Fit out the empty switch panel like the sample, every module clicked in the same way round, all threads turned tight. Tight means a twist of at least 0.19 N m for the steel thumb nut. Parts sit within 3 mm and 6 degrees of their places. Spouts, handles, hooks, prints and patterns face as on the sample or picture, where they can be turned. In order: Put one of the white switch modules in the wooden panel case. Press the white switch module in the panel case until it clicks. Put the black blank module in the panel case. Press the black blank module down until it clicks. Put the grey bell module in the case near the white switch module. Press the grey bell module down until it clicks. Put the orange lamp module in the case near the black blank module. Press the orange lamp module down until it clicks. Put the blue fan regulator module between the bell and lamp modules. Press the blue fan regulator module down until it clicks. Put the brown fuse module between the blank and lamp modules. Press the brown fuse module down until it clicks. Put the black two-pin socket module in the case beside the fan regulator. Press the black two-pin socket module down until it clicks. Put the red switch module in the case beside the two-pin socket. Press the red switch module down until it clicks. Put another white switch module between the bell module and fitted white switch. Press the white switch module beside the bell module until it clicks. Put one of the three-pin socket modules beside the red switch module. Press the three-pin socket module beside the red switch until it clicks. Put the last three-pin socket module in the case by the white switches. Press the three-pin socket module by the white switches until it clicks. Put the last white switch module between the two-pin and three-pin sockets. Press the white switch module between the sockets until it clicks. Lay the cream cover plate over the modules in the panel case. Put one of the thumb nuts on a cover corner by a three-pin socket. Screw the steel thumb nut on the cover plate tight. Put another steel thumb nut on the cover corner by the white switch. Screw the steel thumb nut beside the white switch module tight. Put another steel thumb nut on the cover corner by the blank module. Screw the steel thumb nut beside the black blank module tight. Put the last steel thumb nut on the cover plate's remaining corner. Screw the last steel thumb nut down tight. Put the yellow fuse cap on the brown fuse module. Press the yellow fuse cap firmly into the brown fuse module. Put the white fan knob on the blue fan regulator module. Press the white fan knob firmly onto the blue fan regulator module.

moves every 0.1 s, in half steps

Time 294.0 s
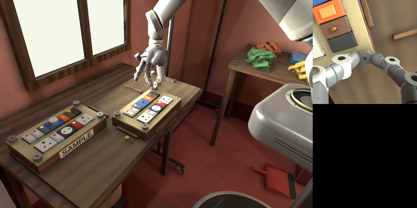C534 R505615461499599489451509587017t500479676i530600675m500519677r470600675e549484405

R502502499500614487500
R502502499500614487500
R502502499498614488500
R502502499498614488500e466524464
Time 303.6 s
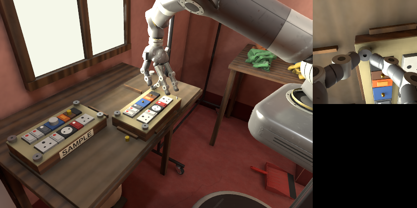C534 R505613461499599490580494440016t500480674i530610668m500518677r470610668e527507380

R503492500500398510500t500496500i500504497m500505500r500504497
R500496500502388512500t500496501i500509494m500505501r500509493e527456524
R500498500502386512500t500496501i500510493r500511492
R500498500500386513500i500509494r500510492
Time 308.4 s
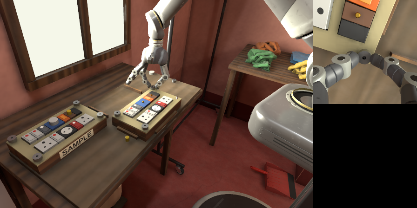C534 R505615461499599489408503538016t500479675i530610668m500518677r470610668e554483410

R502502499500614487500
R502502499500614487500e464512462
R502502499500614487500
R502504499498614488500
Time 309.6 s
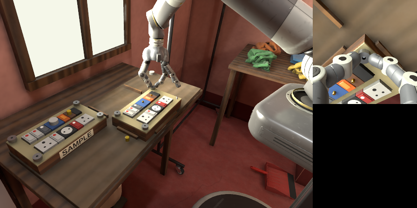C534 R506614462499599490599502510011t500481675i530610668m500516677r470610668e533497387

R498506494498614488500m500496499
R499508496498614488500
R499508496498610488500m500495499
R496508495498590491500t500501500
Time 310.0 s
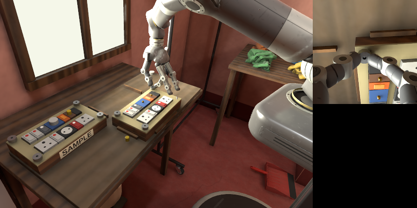C534 R506614462499599490579494439010t500482675i530610668m500514676r470610668e527506381

R496508495499564493500t500502499r500499500
R497508497499534496500i500498501m500494499r500498501
Rt500503499i500496502m500493498r500496502
Rt500504499i500494503m500492498r500495503
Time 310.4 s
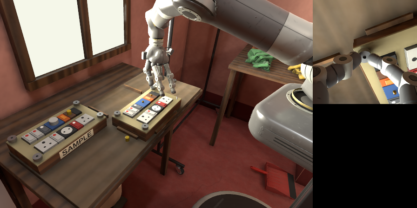C534 R506614462500600490557492418009t500482674i530608669m500514676r470608669e525510378

Ri500494504m500491497r500493504
Rt500504499i500495503
R499508498500496503500t500501499i500503499m500495498r500502499
R499506498501490502500t500494501i500514491m500504501r500514491e499502496
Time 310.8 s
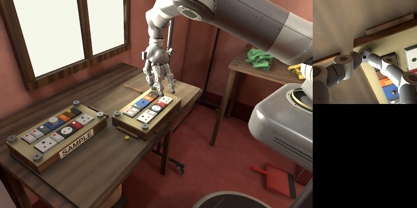C534 R506614462499600490558493419008t500483674i530605671m500514676r470604672e526510378

R499502498504474502500t500490502i500519487m500510502r500516489
R499496498505454503500t500490502i500516489m500511502r500516489
R500492497507430505500i500511491m500512502r500511491
R502492499505412506500m500505500r500507494
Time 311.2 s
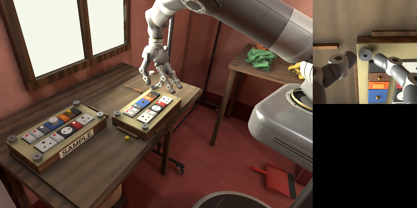C534 R505613461499600494581497442027t500474676i530623659m500524678r470623659e527505377

R502498499504406505500m500501500r500502498
R502504499504404505500i500503497r500505496
R502510499505404503500e517472515
R500514500507408502500i500504496r500503497
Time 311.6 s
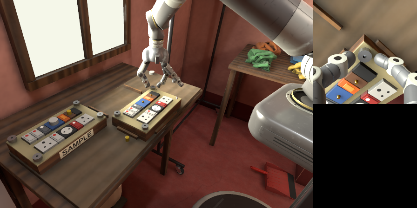C534 R506614461500600497599501512030t500473676i530622660m500526678r470624658e532497381

R499514498506426501500
R502510499504446499500
R502506499503472500500
R500502500i500503497
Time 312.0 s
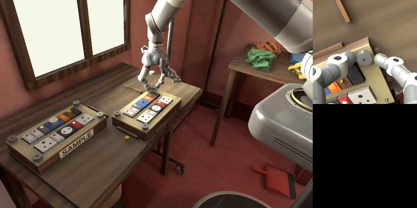C534 R506616461500600500585500552029t500473676i530622659m500525678r470625657e534494383

R500500500500500500500
hold
Rt500505500i500503497m500496500
R500500500500502500500m500495500
Rt500505500m500495500
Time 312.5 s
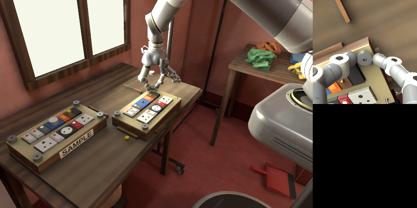C534 R505616461500600500585500552024t500475676i530621660m500523678r470625657e534494383

R500500500500502500500t500505500m500495500
R500500500500504500500t500506498m500492497r500499501
Rt500518493i500501499m500473488r500494505
R501502502500504500500t500529486i500497502m500458476r500493506
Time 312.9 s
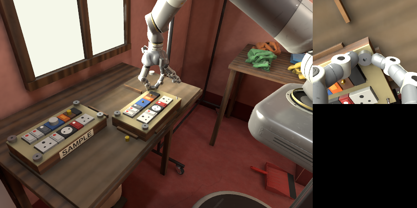C534 R505616461500600500586500550019t500478676i530620661m500520678r470623658e534494383

R500500500500510500500t500532483i500494505m500453471r500492506
R500500500500520500500t500532483i500493505r500492506
R500500500500532500500i500495503r500492506
R501498502500540500500t500531484i500496503r500492505
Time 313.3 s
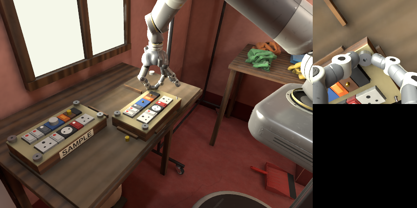C534 R505617461500600500593500537017t500479675i530611668m500519677r470614666e533495382

R501498502500542500500i500493504r500492505
R503498500500542500500i500493504m500453472r500492505
R502498499500536500500i500496502r500492505
R500498500500526500500i500495502r500492505
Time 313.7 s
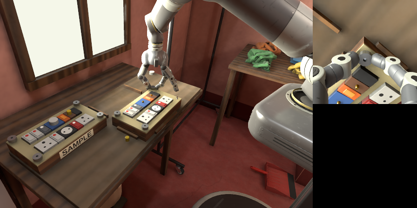C534 R505617461500600500600500507018t500479675i530604672m500520677r470603672e531498379

R500498500500514500500i500495503r500492504
hold
Ri500494503
Ri500497501r500497501
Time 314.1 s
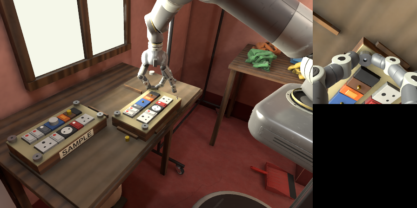C534 R505617461501600500600499504017t500479675i530598675m500520677r470596675e530499379

R502498499500504503500
R502498499500508503500i500498500
R502498499500512500500
R502498499500514500500
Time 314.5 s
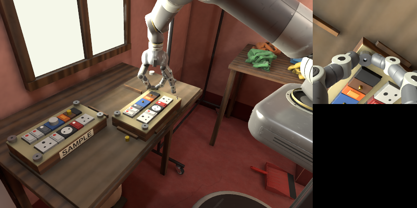C534 R505617461500600500600500499017t500479675i530595676m500520677r470595676e530499378

R502498499500514500500
R502498499500510500500
hold
hold
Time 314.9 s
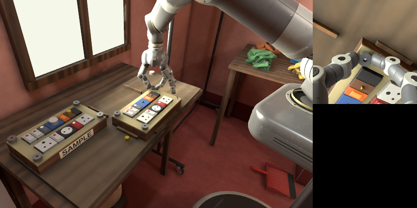C534 R505617461500600500600500493017t500479675i530595676m500520677r470595676e530500378

R502498499500508500500
R500498497500514500500
R500498497498516501500
R502498499498514501500
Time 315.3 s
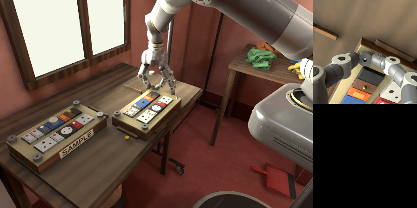C534 R505617461500600500599500486017t500479675i530595676m500520677r470595676e529501377

R502498499500510500500
hold
hold
R500498497500510500500
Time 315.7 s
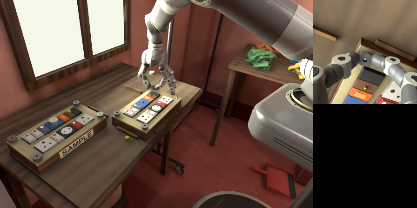C534 R505617461500600500598500483017t500479675i530595676m500520677r470595676e529501377

R500498497500518500500e494512492
R500498497498520501500
R502498499500518503500
R500498500501512502500
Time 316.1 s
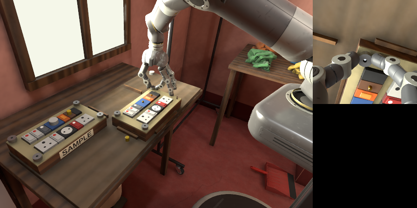C534 R506616462500600500596500471017t500479675i530595676m500520677r470594676e528503376

R499500496500506500500
hold
hold
R498498494498498501500t500516494m500474489
R498496494498490501500t500499500m500499500
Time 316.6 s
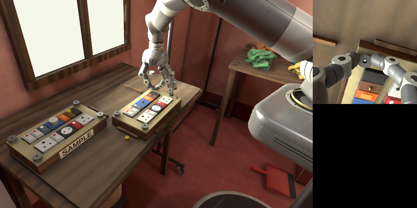C534 R506616462500600500595500469016t500480675i530595676m500519677r470594676e528503376

R498490494500472500500t500498500m500501500
R498484494500450500500t500498500m500502500
R499484496500422500500t500498499m500502499
R500492500500404500500t500498500i500502499r500502499
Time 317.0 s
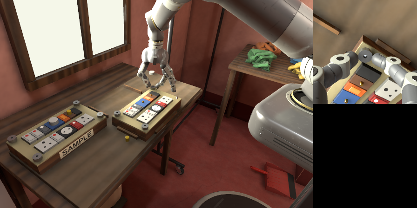C534 R505614461500600500600500497021t500477675i530595676m500521678r470594676e532497378

R501504502499416498500t500497500i500513493m500503500r500514493
R500512500499440498500t500497501i500517491r500520489
R499514498500468500500i500521487r500520488
R500510500i500517489r500516489
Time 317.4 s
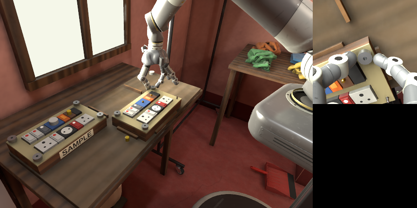C534 R505615461500600500586500551026t500475675i530608669m500524678r470609669e535493383

Ri500513491r500511491
R500500500500500500500t500499500i500508494r500508494
hold
R500500500
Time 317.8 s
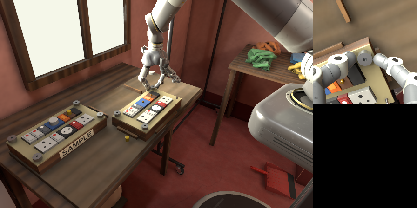C534 R505616461500600500585500552028t500473676i530624658m500524678r470624657e535493383

Rt500504500i500501499m500496500r500501499
R500500500500502500500i500501499
Rt500505500m500496500
R500500500500502500500t500505500m500501500
R501500502500504500500t500511496i500499500m500482493r500497502
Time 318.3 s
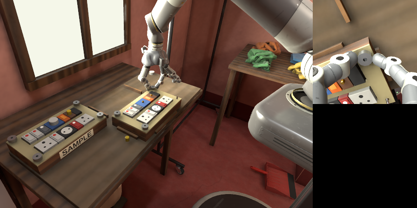C534 R505616461500600500586500551023t500476676i530623658m500522678r470624657e535494383

Rt500522490i500496503m500464482r500493506
R501500502500504500500t500531483i500493506m500452471r500492506e496506495
R500500500500512500500t500530484i500493505m500454472r500492506e494508492
R500498500500520500500t500531484i500495504m500453472r500492506
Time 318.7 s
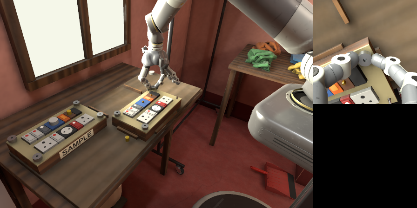C534 R505617461500600500589500546018t500479675i530615666m500520677r470616663e534495382

R500498500500530500500i500495504r500492505
R501498502500540500500t500530485i500493504r500492505
R502498499500544500500i500496502r500492505
R500498500500544500500i500497502r500492505
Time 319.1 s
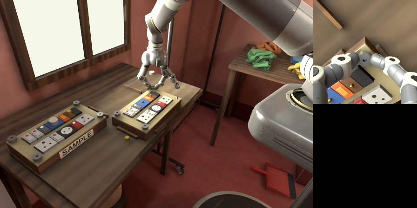C534 R505617461500600500597500524016t500479675i530608670m500519677r470608669e532497380

R500498500500536500500i500494503m500455473r500492504
R500500500501526502500i500493504r500492504
R500500500501514502500i500496502r500492504
Ri500496502
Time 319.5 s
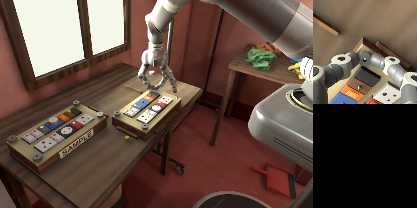C534 R505616461500600501600500501016t500479675i530602673m500519677r470598674e530499378

hold
hold
R500500500500510500500i500497501
R500500500498518501500
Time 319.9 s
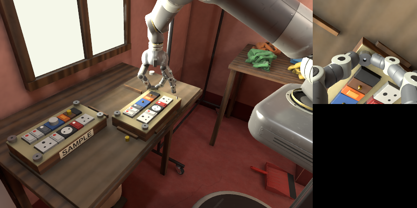C534 R505616461500600501600500498016t500479675i530598675m500519677r470594676e530499378

R500500500498520501500i500497501
R500500500500520500500
hold
R499500498500506500500
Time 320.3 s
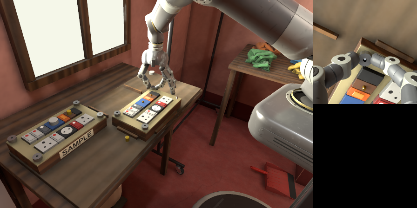C534 R505616461500600500599500487016t500479675i530596676m500519677r470594676e530501377

hold
hold
Rt500516494m500475489
Rt500499500m500499500
R500500500t500498500m500501500
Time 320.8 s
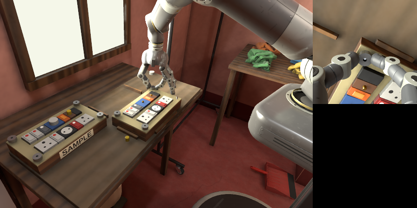C534 R505616461500600500599500487017t500479675i530596676m500519677r470594676e530501377

Rt500497500m500502500
hold
hold
hold
hold
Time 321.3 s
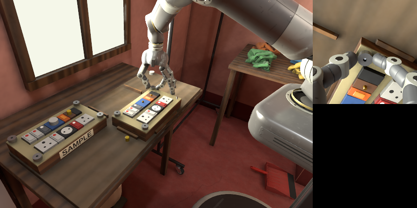C534 R505616461500600500599500486023t500476675i530596676m500522678r470594676e530501377

R500488500t500497500i500511494m500504500r500511494
R501476502500498500500t500496500i500517491m500505500r500517491
R504464505500488500500t500496501i500517490r500517491
R509462511500476500500t500497501i500516489r500516490
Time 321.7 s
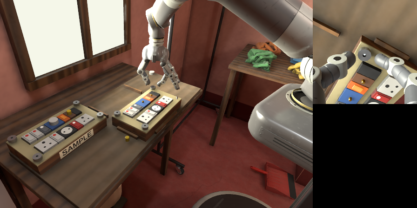C534 R506611462500600500600500492031t500473675i530612667m500526678r470611668e531498377

R515470522499456498500i500513490r500514489e519474523
R522482531499436498500i500510492r500511491e522474536
R529492539500420500500t500499500i500506495r500507494e529470551
R532498543500408500500r500504497e533470560
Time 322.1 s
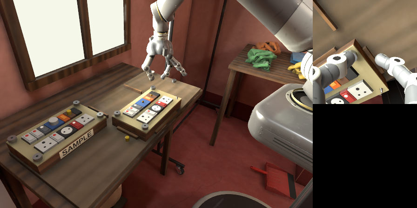C534 R511607469500600500590500543032t500471676i530623658m500527678r470623658e536491385

R533498548500400500500e537472565
R533500548500396500500i500501499e540474565
R535500549500394500500e541478564
R535498549500394500500e543484563
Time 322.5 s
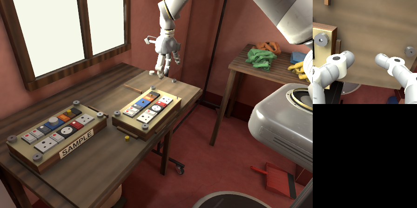C534 R519607480500600500531500595033t500471676i530624657m500527678r470625657e545486399

R535498549500394500500e545486562
R535500549500394500500e545490559
R536500548500396500500e544492557
R535500546500400500500e543496553
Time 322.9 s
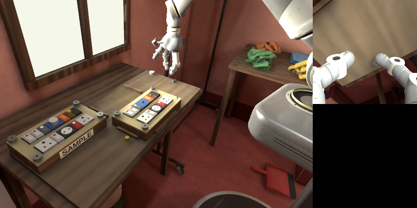C534 R526607491500600500453500588033t500471676i530624657m500527678r470625657e555484412

R534504545500402500500e541502551
R531510545500404500500e539508551
R528524541500414500500e533514551
R525536534500426500500e526520546
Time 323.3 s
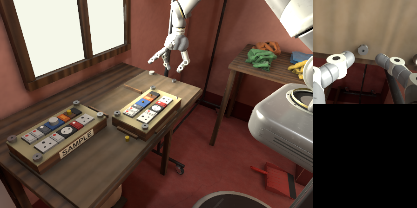C534 R532610499500600500410500544033t500471676i530625657m500527678r470625657e563485424

R519536523500446500500e519520536
R511526517501466502500e512514524
R505516506501482502500
R501506502
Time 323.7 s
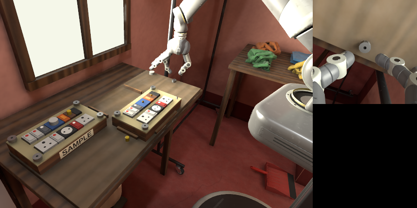C534 R535616503500600500401500515033t500471676i530625657m500527678r470625657e566488430

hold
R500500500
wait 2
R500506500
R500514500
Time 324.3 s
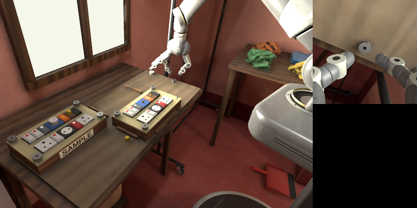C534 R535617503500600500401500516033t500471676i530625657m500527678r470625657e566489430

R502524499
R502532499
R500536500
R500532500
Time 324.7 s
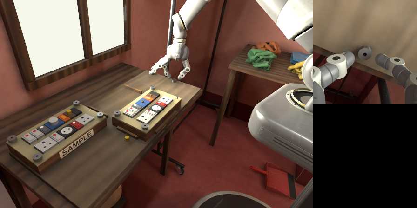C534 R535624503500600500401500516033t500471676i530625657m500527678r470625657e565492432

R500526500
R500518500500500500500
hold
hold
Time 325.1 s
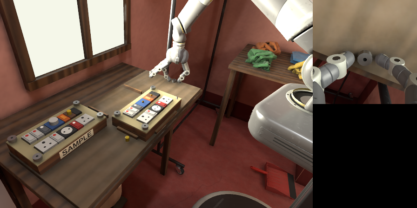C534 R535627503500600500401500516033t500471676i530625657m500527678r470625657e564495433

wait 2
Rt500504500m500497500
Rt500505500m500496500
hold
Rt500505500m500496500
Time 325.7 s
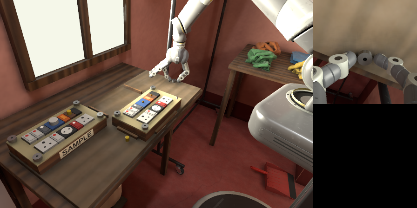C534 R535627503500600500401500516027t500474676i530625657m500524678r470625657e564494433

Rt500504500m500496500
hold
hold
Rt500504498i500496504m500494498r500498502
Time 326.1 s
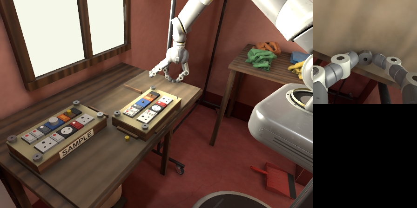C534 R535627503500600500401500516021t500477676i530625657m500522678r470625657e564494433

Rt500507497i500493506m500490496r500493506
Ri500493506m500490496r500491507
Rt500507498i500492506m500489497r500491507
R500498500i500492506r500492506
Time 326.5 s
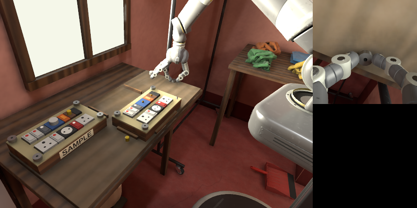C534 R535627503500600500401500516019t500479675i530618662m500521677r470617663e564495433

R500494500i500492506r500492505
R499478493500494500500i500492505m500489496r500492505
R499460480500486500500i500492505r500492505
R500438452500466500500i500492505r500492505
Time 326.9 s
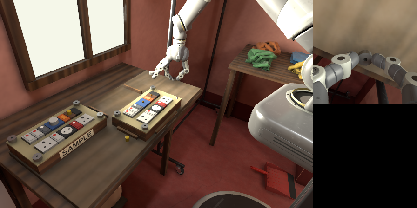C534 R535623501500600500401500511019t500479675i530607670m500520678r470607670e565491431

R499426422500442500500i500492505r500492505
R496432393500420500500
R494450374499406498500
R493474364499400498500
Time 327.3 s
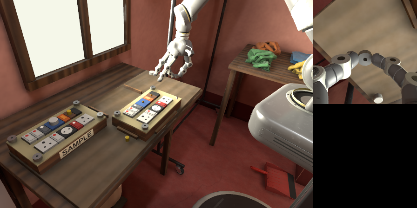C534 R534610483499600501407499464019t500478676i530600674m500520678r470600675e574473418

R494492361499398498500e527450445
R496502370499404498500
R494508387499416498500
R498510417499438498500
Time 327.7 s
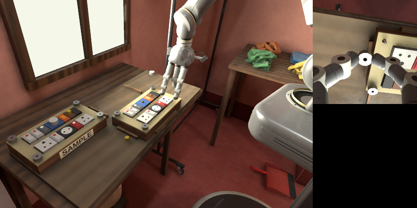C534 R533608454500600501455501411019t500478676i530600675m500520678r470599675e579464408

R497510446497460500500
R499506473497482500500
R499504493
hold
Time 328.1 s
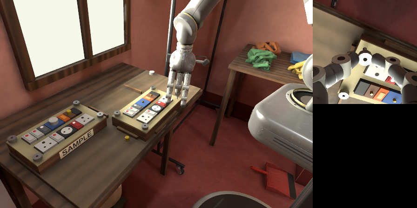C534 R533610444500600500480500402019t500478676i530600675m500520678r470599675e580463406

hold
hold
R502502499498500501500
R502504499497500500500
